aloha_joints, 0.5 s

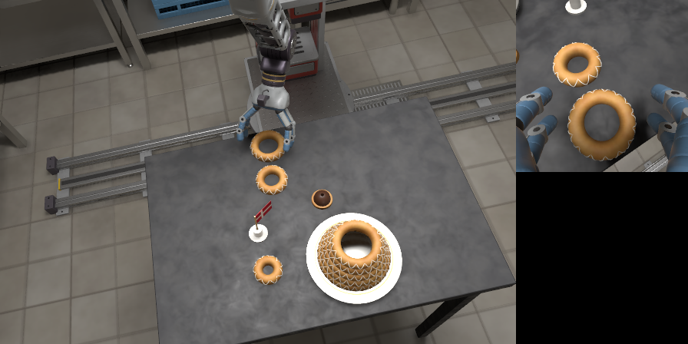R joints 29 64 142 -1 -66 90, 547 -206 53, 56 -30 -77, -48 -88 0, 109, tips 19 -63 147, 18 62 146, -18 62 146, -18 -63 146. Torso joints 571. Camera 1222 -246 1075, -49 0 -87, 18 98 -10
[0.509, 1.117, 2.485, -0.010, -1.150, 1.568, 0.86, 0.019, -0.063, 0.147, 0.018, 0.062, 0.146, -0.018, 0.062, 0.146, -0.018, -0.063, 0.146, 0.571]

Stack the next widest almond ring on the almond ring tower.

[0.502, 1.197, 2.437, -0.005, -1.181, 1.571, 0.74, 0.019, -0.053, 0.147, 0.018, 0.053, 0.146, -0.018, 0.053, 0.146, -0.018, -0.053, 0.146, 0.571]
